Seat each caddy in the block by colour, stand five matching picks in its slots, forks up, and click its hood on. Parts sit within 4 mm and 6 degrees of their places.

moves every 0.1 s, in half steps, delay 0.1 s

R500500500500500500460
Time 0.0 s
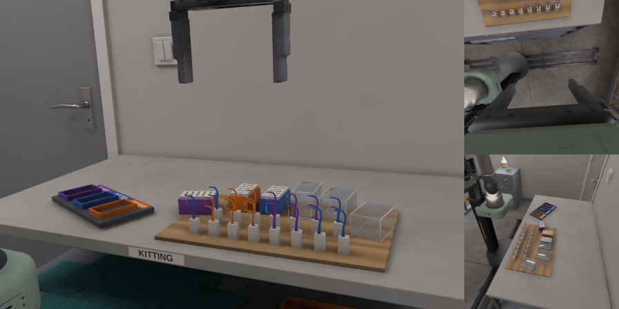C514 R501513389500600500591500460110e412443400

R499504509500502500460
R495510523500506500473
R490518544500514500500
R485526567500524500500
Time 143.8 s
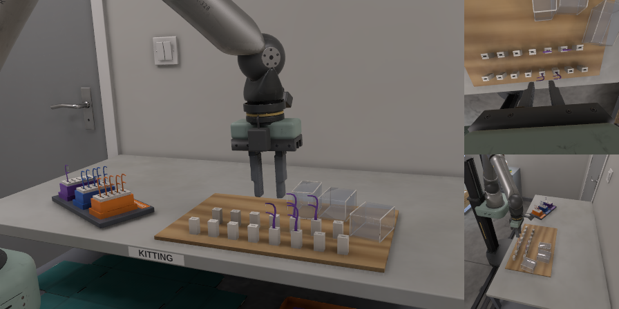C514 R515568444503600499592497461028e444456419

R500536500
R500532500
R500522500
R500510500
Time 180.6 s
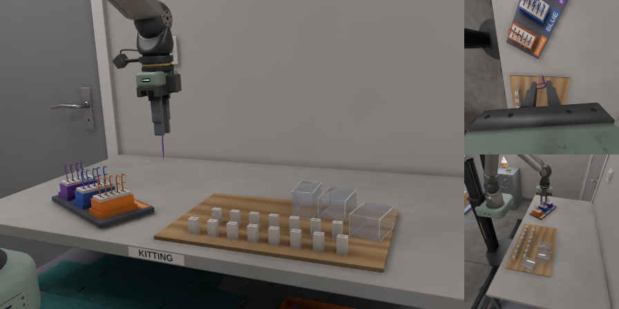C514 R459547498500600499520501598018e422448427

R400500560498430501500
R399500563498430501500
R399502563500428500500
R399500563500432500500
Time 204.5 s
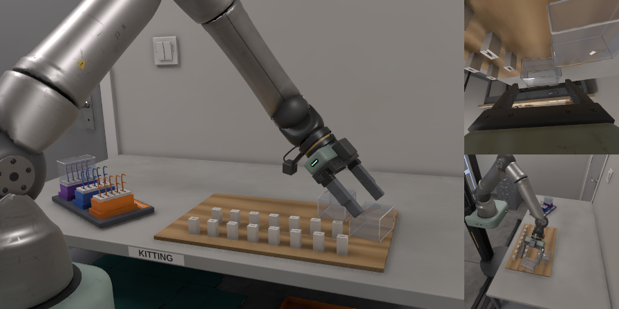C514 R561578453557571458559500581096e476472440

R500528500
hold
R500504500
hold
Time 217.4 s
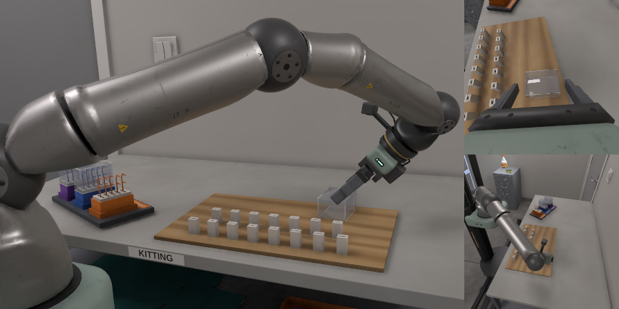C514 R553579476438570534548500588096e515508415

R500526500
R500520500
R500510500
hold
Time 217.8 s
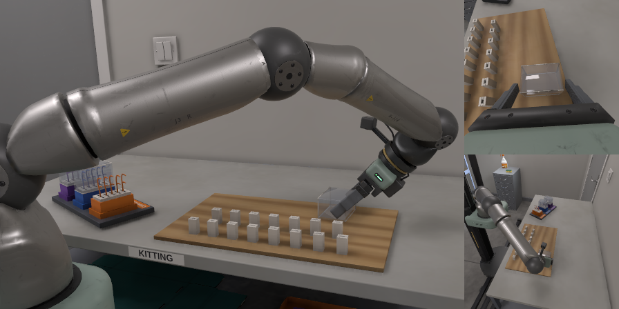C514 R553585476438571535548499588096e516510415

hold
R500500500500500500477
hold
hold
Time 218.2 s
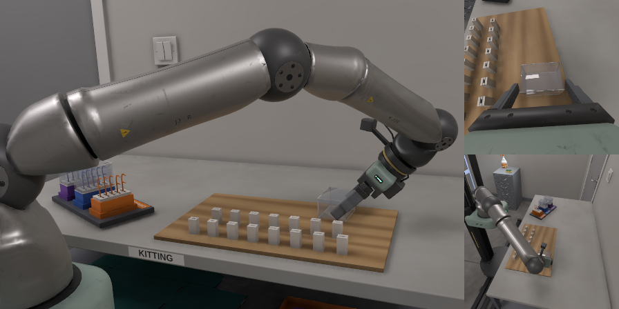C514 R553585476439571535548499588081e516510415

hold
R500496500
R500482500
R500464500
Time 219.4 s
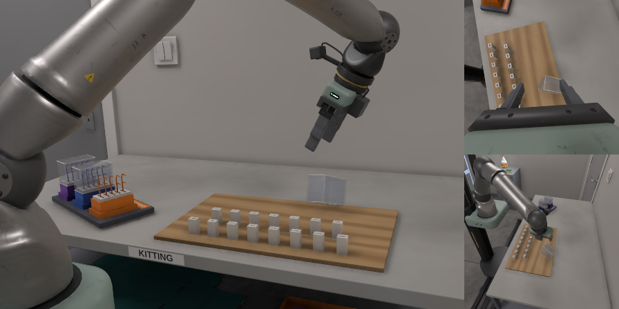C514 R539551478464590525554499584073e493472414

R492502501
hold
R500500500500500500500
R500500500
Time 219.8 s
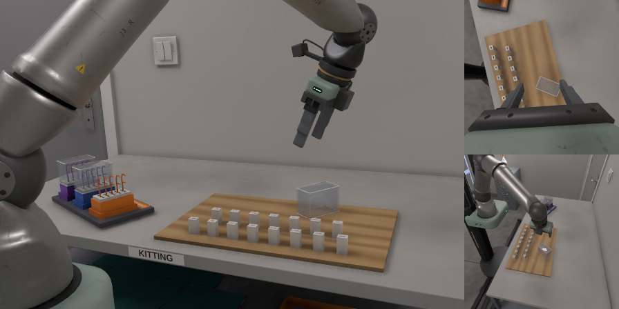C514 R536551478467592522555499584073e487467415

R500500500500500500522
R503510501497506497500
R508526504492516490500
R513546508485528480500
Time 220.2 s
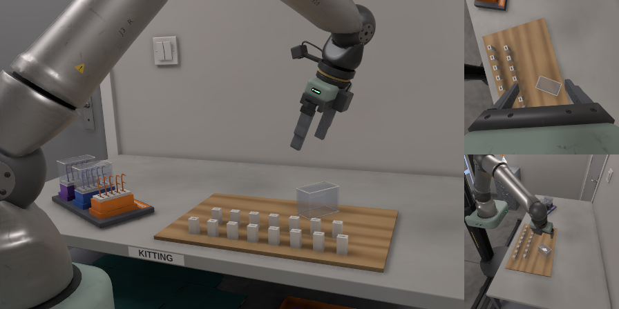C514 R537553479470593522558500581095e486466415

R516564509476540473500
R516566509472542474500
R515556507474536480500
R512542504480526484500
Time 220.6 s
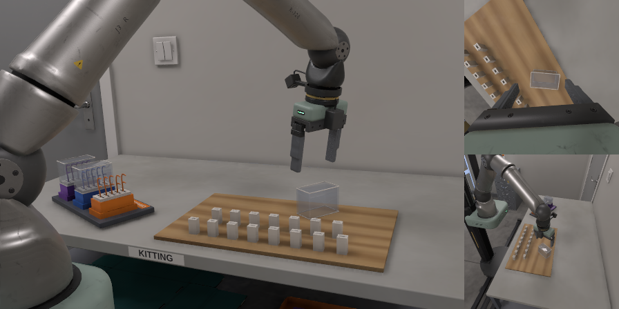C514 R540566481491599510578500562095e482466423

R507530502485518488500
R504518501491512493500
R502512499495508498500
hold
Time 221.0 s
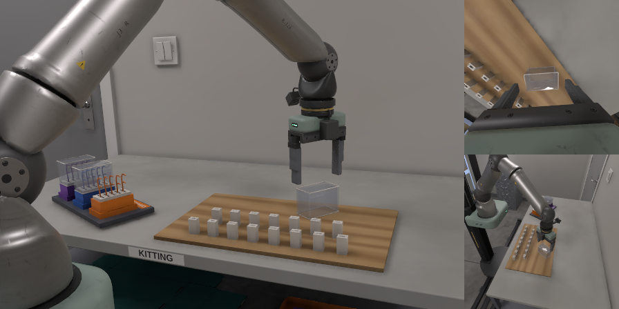C514 R541572481500600501586500551095e480469431

hold
R500500500
R502510499499500498500
R501522497
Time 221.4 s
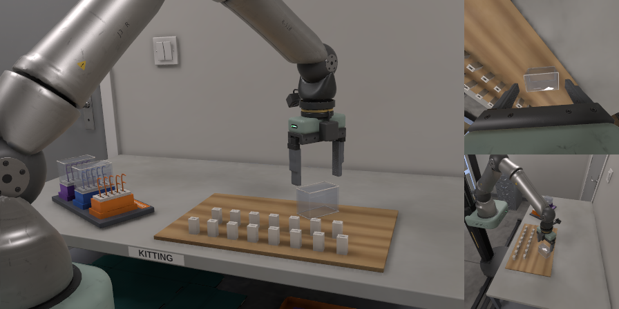C514 R541572481500600500586500551095e480469431

R499534496500502500500
R499540498
R500536500
R500526500
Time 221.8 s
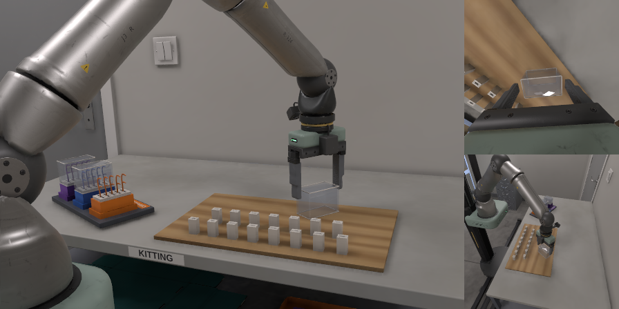C514 R541580480500600500587500550095e482471433

R500512500
R500504500
hold
hold
R500500500500500500478
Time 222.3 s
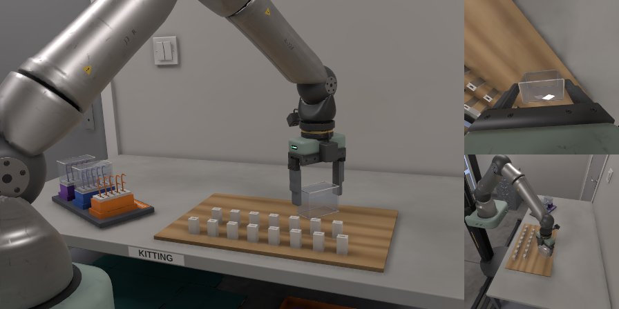C514 R541582480500600500587500550095e483473434

hold
hold
hold
R500492500
R500476500
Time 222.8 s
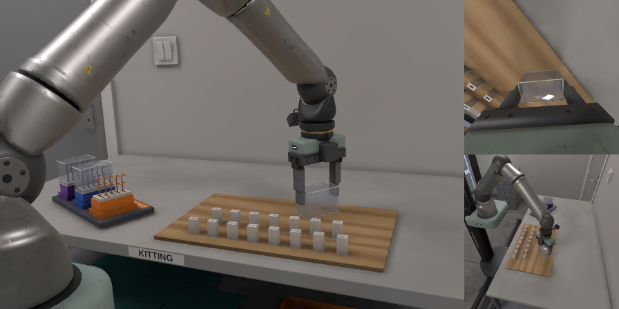C514 R541582480500600500587500550077e483473434

R498450501
R494424500
R478406503498498501500
R460400506498494501500
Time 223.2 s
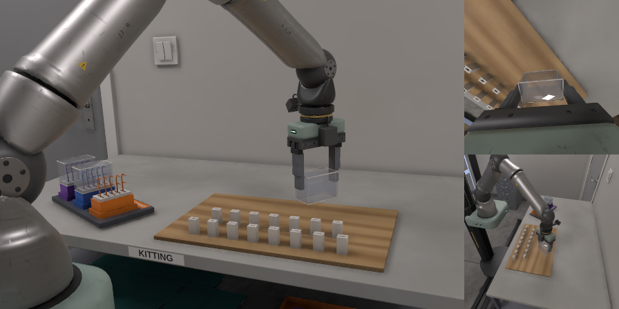C514 R541572480500600500587500550077e479468431

R435414508500494500500
R410438508500494500500
R391464510498494501500
R386484512498492501500
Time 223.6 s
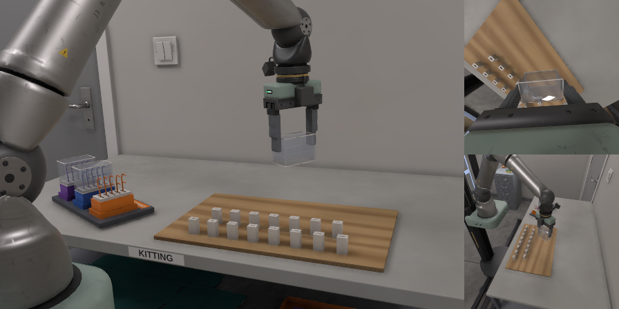C514 R527554482501600500585499553077e467458425

R386498512501492502500
R384502513501494502500
R381500512500494500500
R381500512500492500500
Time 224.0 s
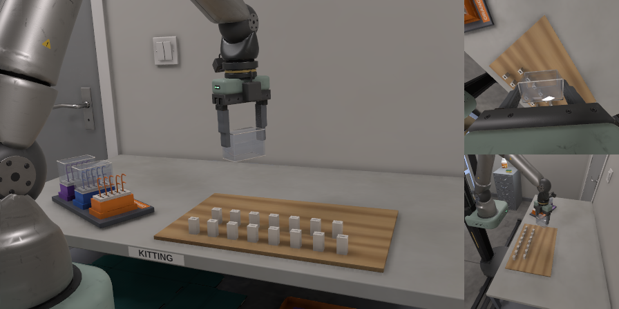C514 R501552484500600500582500558077e454450420

R383500511501492502500
R384500513499494503500
R384500513498494501500
R384500513500494500500
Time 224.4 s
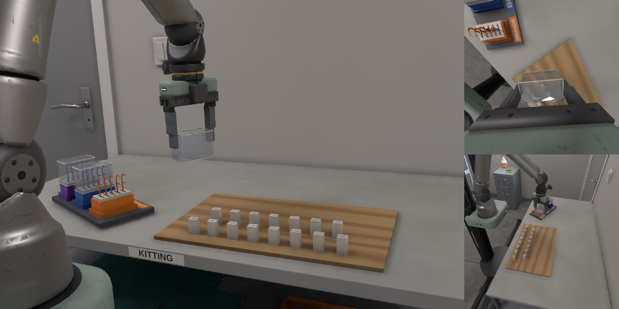C514 R475552487500600500578500562077e443447416

R384500513501492502500
R386500512501494502500
R394502512500496500500
R408502509
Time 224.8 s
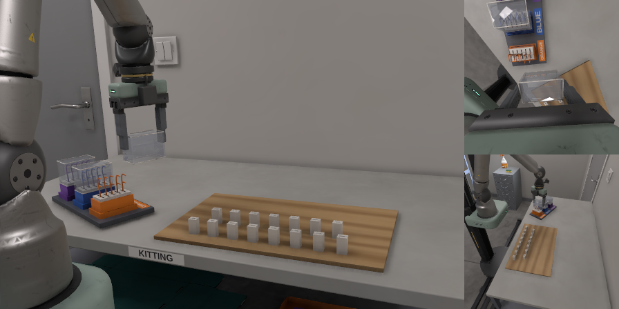C514 R450552489500600500575500566077e436445414

R432510507
R459522504
R478526503
R492520501
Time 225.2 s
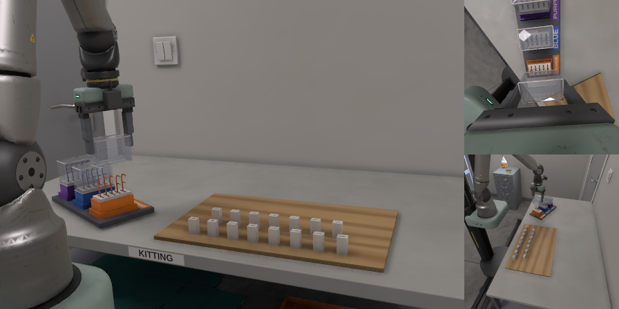C514 R434554491501600500575500566077e433445416

R500514500
R502508499
R500504500
hold
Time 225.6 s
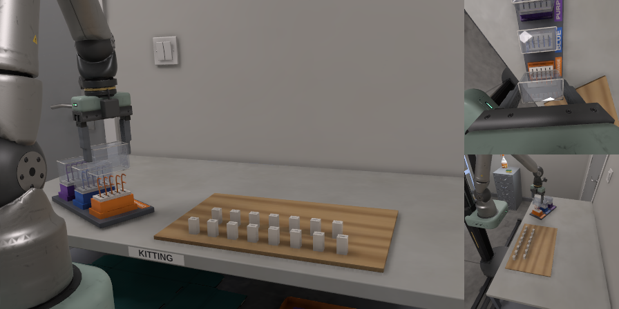C514 R433558491500600500575500566077e434446418

hold
R503502497
R505506496501498502500
R503514497
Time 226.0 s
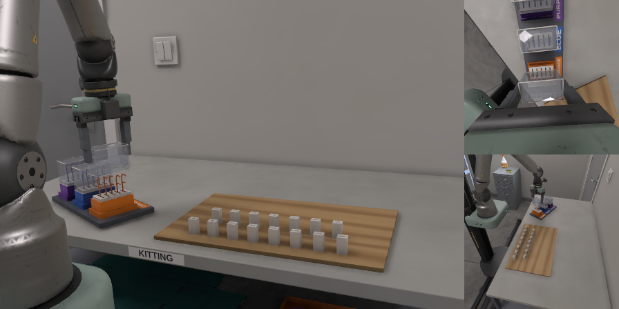C514 R433559490500600500575500567077e434446418

R501520497
R500522500
R499524503
R496520506
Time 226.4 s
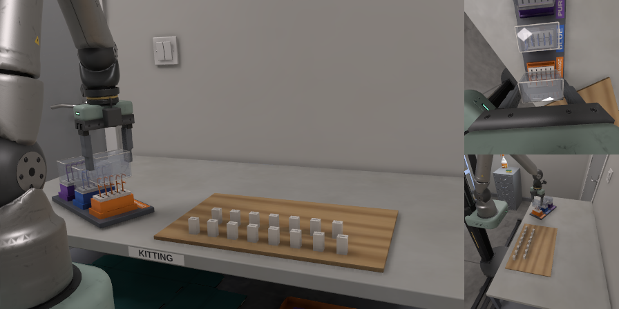C514 R434563490500600500574500567077e435447420

R492514507
R492510507
R496506506
R499504503
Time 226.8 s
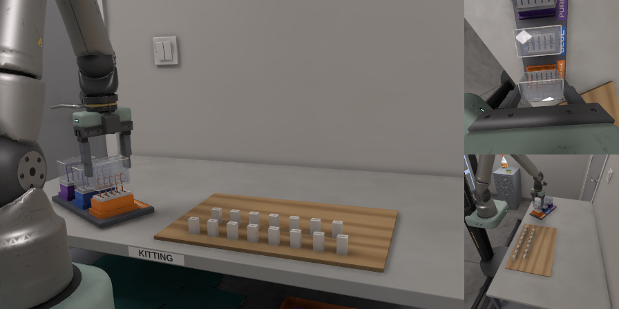C514 R432566492500600500574500567077e435448423

R500504500
R503504497
R506506494
R504510494
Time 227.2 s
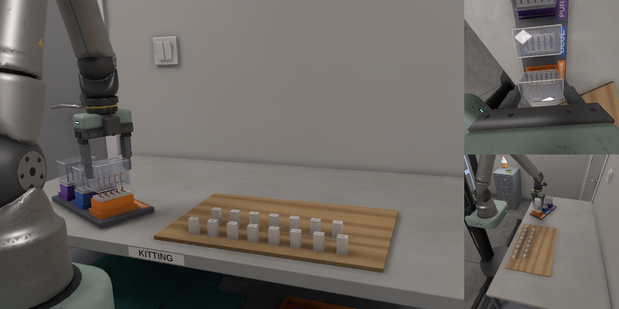C514 R433567491500600500574500567077e435448424

R503512497
R502510499
R500508500
hold
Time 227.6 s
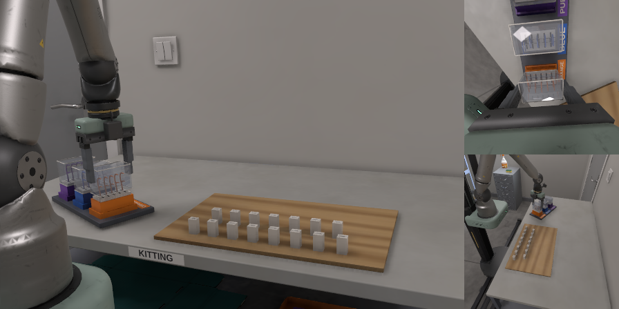C514 R433569491500600500574500567077e436449425

R500502500
hold
hold
R500502500500502500505
R500504500
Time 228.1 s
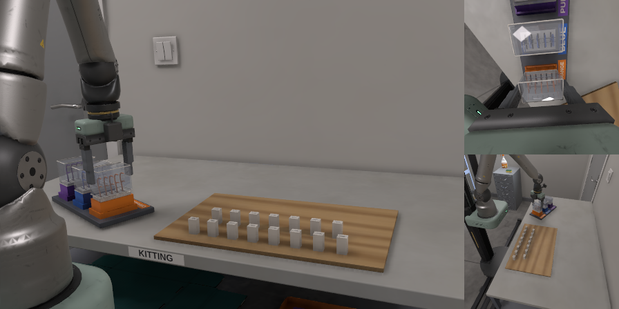C514 R433570491500600500574500567077e436449425

R500508500
R500512500
R500516500
R499518498
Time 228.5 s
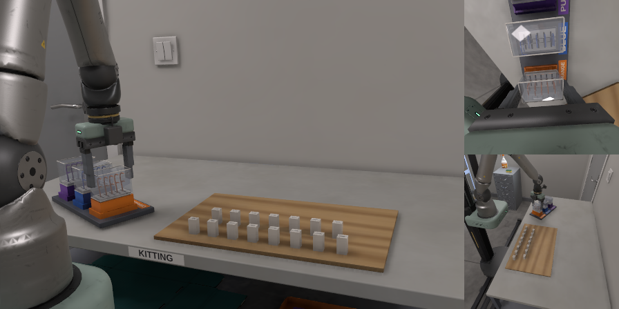C514 R433572491500600500575500566077e436449426

R499522498
R500528500
R500528500
hold
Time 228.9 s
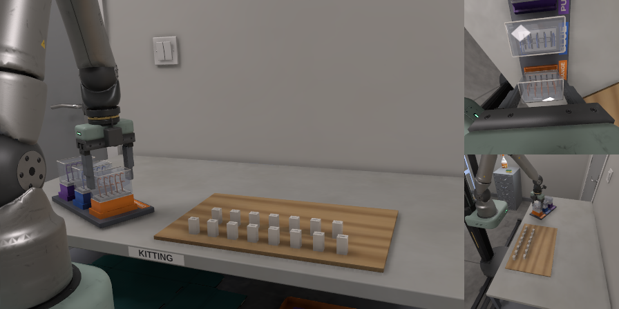C514 R433572491500600500574500567078e436450427

hold
R501518497
R501510497
hold
hold
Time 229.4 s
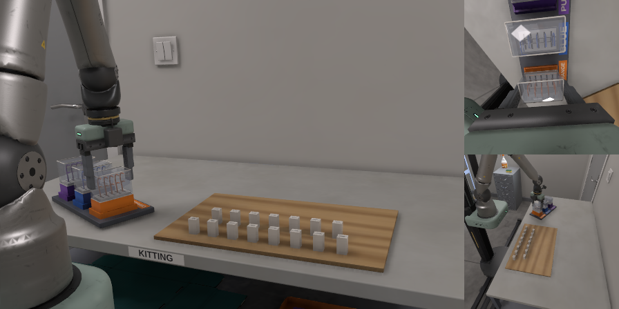C514 R433572491500600501575500567077e436450427

R500500500500500500500
hold
hold
hold
R500500500500500500533
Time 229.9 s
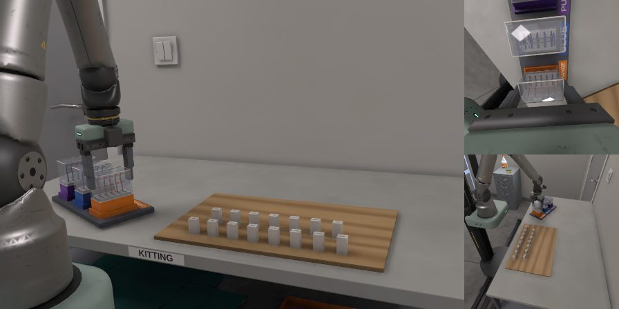C514 R433572491500600501574500567077e436450427

hold
hold
hold
hold
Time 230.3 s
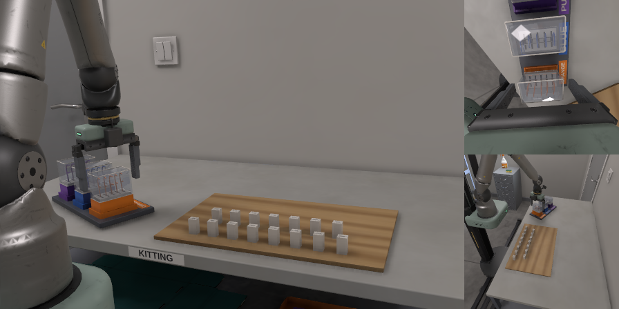C514 R433572491500600501574500567110e436449427

R500492500
R501480497498500501500
R501460497498490501500
R500440500500474500500
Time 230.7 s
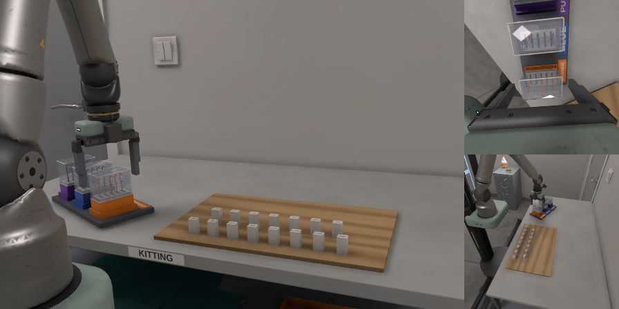C514 R433569490499600500574500567110e436449425

R497432503500448500500
R496434506500422500500
R491440512499408498500
R486440515499404498500
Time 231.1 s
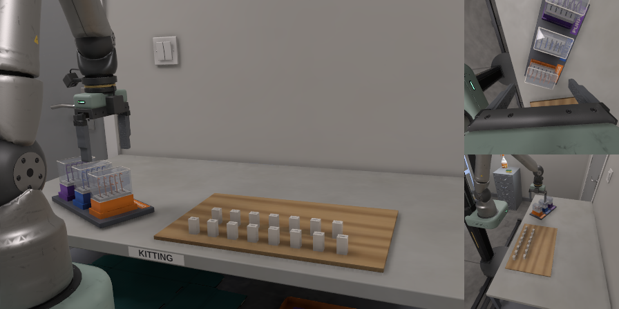C514 R433555491500600500536500593110e435446417

R478446522500404500500
R474452528500406500500
R467460533498408501500
R463470538498414501500
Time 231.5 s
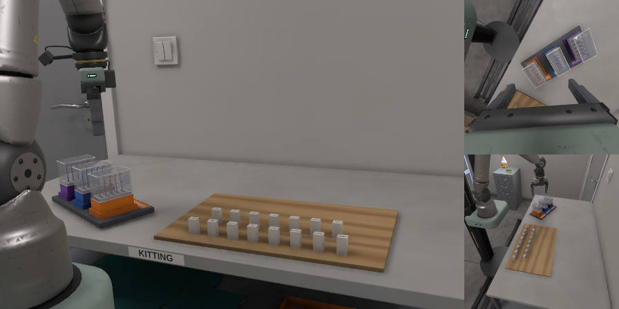C514 R427543497500600500465500594110e434445415

R466482537500440500500
R468490530500474500500
R476496523500494500500
R483498519
